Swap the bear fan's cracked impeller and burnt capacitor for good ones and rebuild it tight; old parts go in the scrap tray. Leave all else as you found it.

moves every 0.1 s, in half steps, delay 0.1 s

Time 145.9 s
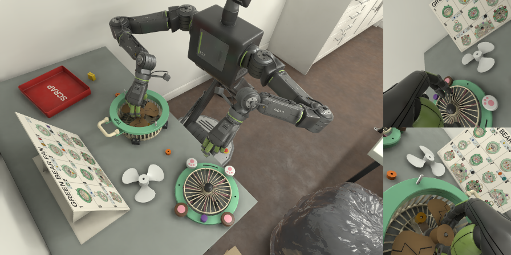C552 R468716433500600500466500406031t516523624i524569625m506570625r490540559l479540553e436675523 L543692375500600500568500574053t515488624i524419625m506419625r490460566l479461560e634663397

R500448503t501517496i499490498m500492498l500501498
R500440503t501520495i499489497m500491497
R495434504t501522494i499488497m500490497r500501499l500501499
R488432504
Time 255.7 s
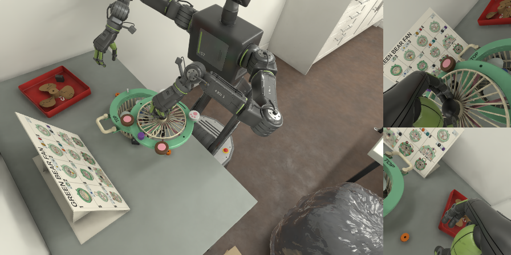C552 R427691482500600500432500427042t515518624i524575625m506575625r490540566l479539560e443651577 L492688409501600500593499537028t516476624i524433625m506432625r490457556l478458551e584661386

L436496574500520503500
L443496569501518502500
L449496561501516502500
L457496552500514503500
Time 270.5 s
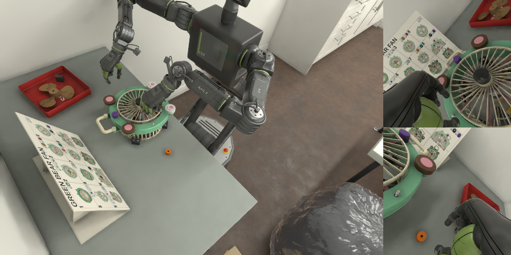C552 R432716477500600500432500427022t515521625i515573625m506544575r490540566l479539560e441655572 L485697416501600499591499540025t515481625i515425625m506457574r490460566l479460559e571663389

R512550490t501510498i501490498m500500499r500500499l500500499 L547538450500472500500t500495499i500506499r500500499
R509540493t500500501i500503500m500500501r500500501l500500501 L543554455500474500500t500497500i499503500r500499500
R506528495t500498500m500500501 L539570459500476500500t500495499i500505499r500500499
R506520498 L536580461501478502500t500501500i500499500r500500501e538534500
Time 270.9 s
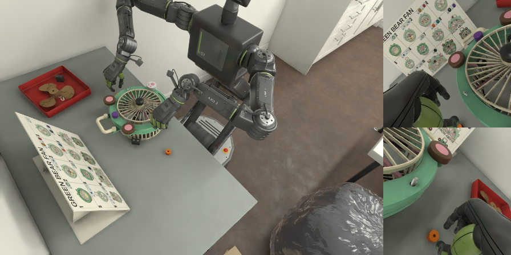C552 R434727475500600501432500427015t515525624i516568625m506544574r490540566l479539559e438657566 L495707405501600499581500559020t515477624i515429625m506457574r490460566l479461559e582667386

R504508499t500498500 L532576467501482502500t500501500i500499500
Rr500500499 L527566470500484500500
L524554476500486500500
L519544482498488501500
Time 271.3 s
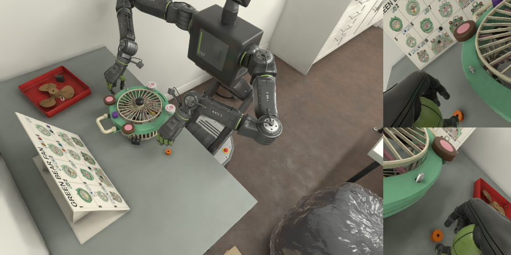C552 R434729474500600500432500427020t515522624i515572625m506544575r490540566l479539560e438658565 L501723398501600500572499569020t515478624i515428625m506457574r490460566l479461559e590675387

L514530486498492501500
L511520491500494500500
hold
L503502500
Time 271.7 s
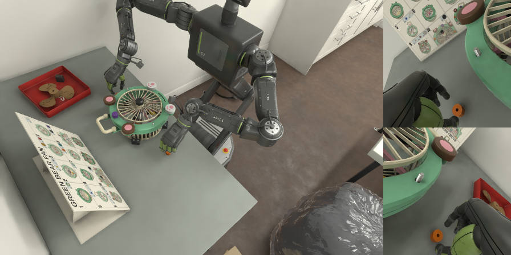C552 R434729474500600500432500427020t515522624i515572625m506544575r490540566l479539560e438658565 L504729395500600500568500573020t515478624i515428625m506457574r490460566l479461559e593678387

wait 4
L500498500
R503498498
hold
hold
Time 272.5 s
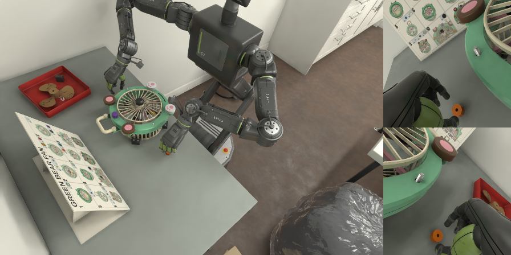C552 R434729474500600500432500427020t515522624i515572625m506544575r490540566l479539560e438658565 L503730395500600500568500574020t515478624i515428625m506457574r490460566l479461559e593679387

hold
R502502499 L501504502
R500508497 L500510503
R500514497 L500514503
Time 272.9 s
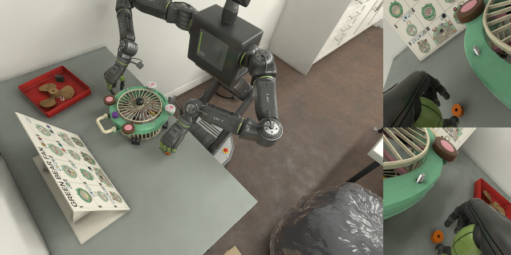C552 R434730474500600500432500427020t515522624i515572625m506544575r490540566l479539560e437658564 L503730395500600500568500573020t515478624i515428625m506457574r490460566l479461559e593679387

R502516499 L501516502
R501518502 L503520500
R502518503 L503520500
R503516500 L501520502
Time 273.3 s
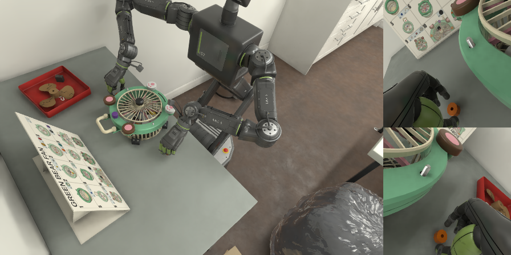C552 R434734473500600500432500427020t515522624i515572625m506544575r490540566l479539560e437659563 L503735395500600500568500573020t515478624i515428625m506457574r490460566l479461559e592681388

R503514500 L501516502
R501508502 L502508499
hold
hold
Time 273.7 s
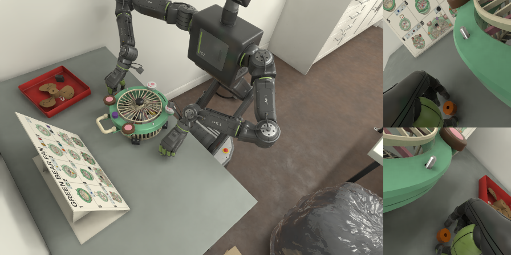C552 R434736473500600500432500427020t515522624i515571625m506544575r490540566l479539560e437661562 L503738395500600500568500573020t515478624i515428625m506457574r490460566l479461559e592683388

L501500502
L501502502
Ri499501501
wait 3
R501500502t500505500i500495500 Lt500496500i500504500
Ri500494500 L503500500
R501500502t500505500i500494500
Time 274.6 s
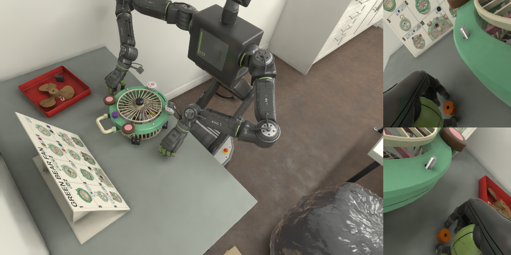C552 R434736473500600500432500427019t515523624i515571626m506544575r490540566l479539560e437661562 L503738395500600500568500574020t515478624i515429625m506457574r490460566l479461559e592683388

Rt500504500i500493500 Lt500496500i500505500
Rt500504500i501492499
Rt500504500i501491499 Lt500497500i500505500
Rt500501500i501496499 Lt500497500i500506500
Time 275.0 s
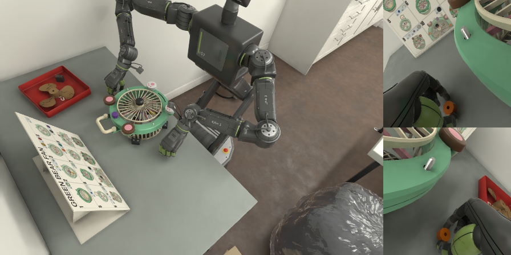C552 R434736473500600500432500427011t515529624i515565626m506544575r490540566l479539560e437661562 L503737395500600500568500573013t515472624i515431626m506457574r490460566l479461559e592683388

Rt500506498i501492498m500500499l500500499 Lt500497500i500506499
Rt501511497i502486496m500500497r500500497l501500497 Lt500497500i501507499
Rt501515496i502484495 Lt500501500i500504499
R504498502t501514496m500500497r500500497l501501497 L502498503t500495498i501508498r500500499l500500499
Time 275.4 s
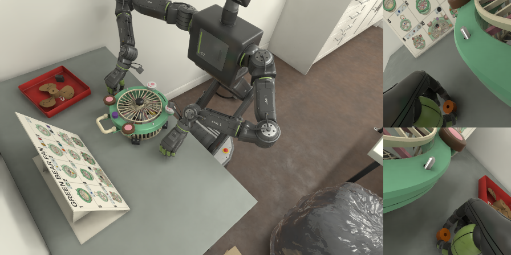C552 R434736473500600500432500427009t515529624i515563626m506544573r490540565l479539559e437661562 L503737395500600499568500573009t515470624i515434626m506457574r490460566l479461559e593683388

R504486502t501515496i502484495m500500497r500500497l501500497 L502486503t501490497i502513497m500500497r500500497l500500497e498488497
R503470500m500500497r500500497l500500498 L500470503t501486496i502515496e498480494
R506452495500502500500m500500497r500500497l500500498e501480502 L495452504500502500500m500500497r500500497
R511442491500504500500e500476497 L493442511500504500500t502485496m500500497r500500497l501500498
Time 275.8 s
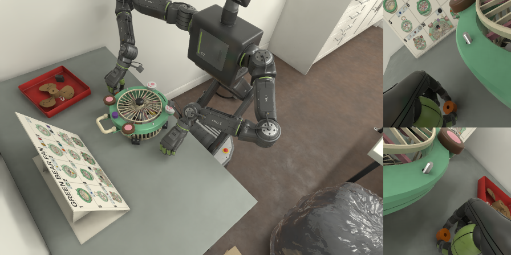C552 R434733473500600500432500427009t515529624i515562626m506544570r490540561l479539555e437660563 L503735395500600500568500574008t515470624i516437625m506457571r490460564l479460557e592681388

R520430484500506500500m500500497r500501497l500501498e497474487 L484428518500506500500m500500497r500500497l501499498
R528420475500508500500e494466477 L474418526500510500500m500500497r500500497l500499498
R535414470500510500500m500500497l500501498e494458461 L467410529500512500500m500500497r500500497l500500498
R536414468501512502500e495458453 L467412532500512500500
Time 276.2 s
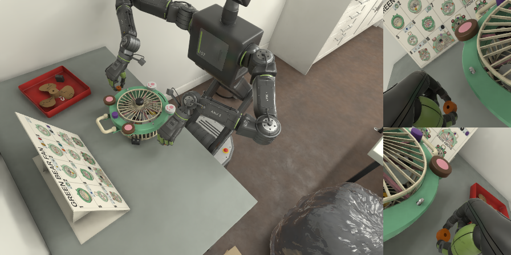C552 R438719470500600500429500430009t515529624i515562626m506544566r490540558l479540553e437654561 L499720399500600500571500570008t515469624i515437626m506457568r490460561l479460555e588674387

R536416468501512502500m500500497r499501499e497456451 L468412533500512500500t501486496m500500497r500499497l500499498
R536428468500512500500e500456449 L469426532500512500500
R535450470500512500500 L469448532500510500500
R534466473500510500500m500501499r500502499l500501499 L470466529500510500500m500499498r499499499l500499499
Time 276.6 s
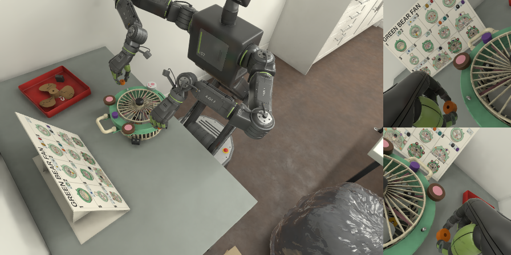C552 R445702463500600500423500436009t515529624i515562626m507544563r490541557l478541552e436644550 L491702406500600500577500563008t515469624i515437626m506456565r491459557l479459552e578666387

R528480478500508500500 L476484524501510502500
R520488484500506500500 L482492519
R511494491 L492496512500502500500m500499500r500498499l500500499
hold
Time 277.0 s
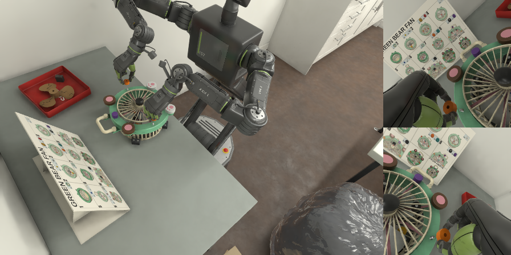C552 R451697458500600500419500442009t515529624i515562626m507545562r490543556l478542551e437640541 L485698411500600500581500558008t515469624i515437626m506455563r490459557l478458551e572664388

hold
hold
R500504500 L503504500
R500510500 L503510500
